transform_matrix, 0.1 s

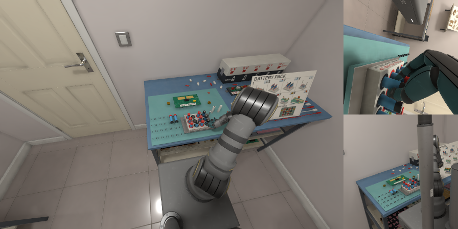R 352 -143 68, 64 37 -67, -50 87 0, 9, tips 13 23 105, 13 52 106, 6 37 53. Base. Camera 13 145 652, 60 -11 -79, -18 -98 0
matrix: -0.576 -0.502 0.645 0.352 -0.336 0.865 0.373 -0.143 -0.745 -0.002 -0.667 0.068; gripper: 0.009; thumb: 0.013 0.023 0.105; index: 0.013 0.052 0.106; middle: 0.006 0.037 0.053
base: 0.000 0.000 0.000

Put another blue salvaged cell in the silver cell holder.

matrix: -0.573 -0.494 0.654 0.354 -0.332 0.869 0.366 -0.140 -0.750 -0.007 -0.662 0.093; gripper: 0.013; thumb: 0.013 0.020 0.105; index: 0.013 0.055 0.106; middle: 0.005 0.037 0.053
